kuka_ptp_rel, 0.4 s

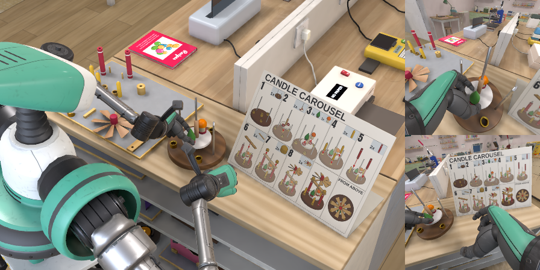R joints 17 65 -34 139 -153 51 -83, 423 -106 124, 18 65 -74, 97 -26 1, 51, tips 15 1 124, 15 92 126, 6 44 74, -10 40 66, -21 39 60. L joints 78 40 -98 118 21 -91 160, 507 96 80, 54 -33 -77, -49 -87 3, 23, tips 15 -20 124, 15 -72 126, 6 -44 67, -10 -41 59, -21 -40 54. Torso joints 305. Base. Camera -289 -935 1277, 47 57 -68, 77 -64 -1

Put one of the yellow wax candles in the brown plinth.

R: PTP_REL {A1 -0.01, A2 -0.04, A3 -0.01, A4 0.11, A5 -0.10, A6 0.12, A7 0.05}
R: GRIP(51.1)
L: PTP_REL {A1 0.04, A2 4.22, A3 0.04, A4 5.41, A5 -0.57, A6 -0.88, A7 -0.21}
L: GRIP(22.7)
L: SET_middle({middle_x 0.0, middle_y 0.1, middle_z 4.8})
L: SET_ring({ring_x 0.1, ring_y 0.2, ring_z 3.1})
L: SET_little({little_x 0.6, little_y 0.4, little_z 3.3})
